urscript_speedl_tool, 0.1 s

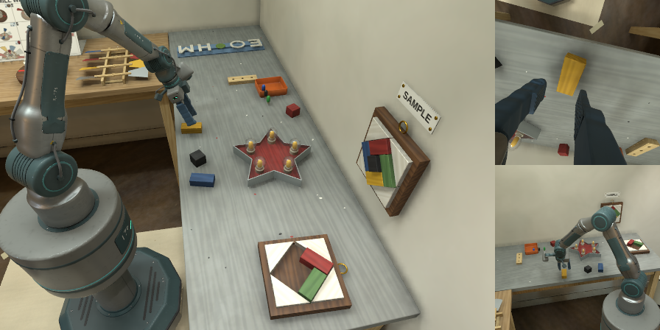R -217 755 1016, 34 94 4, -11 0 99, 52. Base. Camera 822, 0 72 70, 100 0 0

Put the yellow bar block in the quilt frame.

speedl(in_tool([0.001, -0.010, -0.001, 0.00, 0.00, 0.00]), a=5)
rq_move(108)
set_base([0.000, 0.000, 0.00])
